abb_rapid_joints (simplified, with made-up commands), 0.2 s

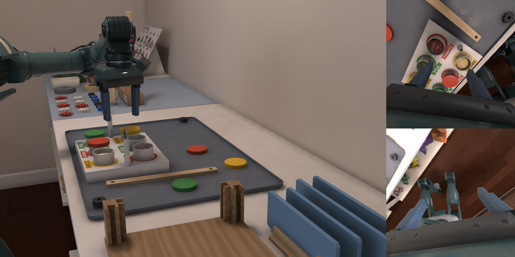R joints 121 50 -74 125 132 -109 85, 269 -175 296, 0 0 -100, 0 -100 0, 110. L joints 77 65 -57 118 96 -111 18, 379 291 159, -2 -1 -100, -58 -82 2, 71. Torso joints 255. Base. Camera 860 -734 448, -26 92 -29, 96 27 -2
T_ROB_R: MoveAbsJ [121.2,49.6,-73.7,124.7,131.8,-108.5,85.3], v10, fine, tool0;
T_ROB_R: g_MoveTo 110.0;
T_ROB_L: MoveAbsJ [76.8,64.6,-56.9,117.8,96.1,-111.5,17.6], v10, fine, tool0;
T_ROB_L: g_MoveTo 70.9;
Set_torso [255.0];
Set_base [0.0,0.0,0.0];

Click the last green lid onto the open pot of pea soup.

T_ROB_R: MoveAbsJ [121.1,49.7,-73.6,124.7,131.8,-108.5,85.3], v10, fine, tool0;
T_ROB_L: MoveAbsJ [85.9,56.0,-70.1,106.1,92.9,-106.7,14.9], v400, fine, tool0;
Set_base [-0.2,-0.1,0.0];
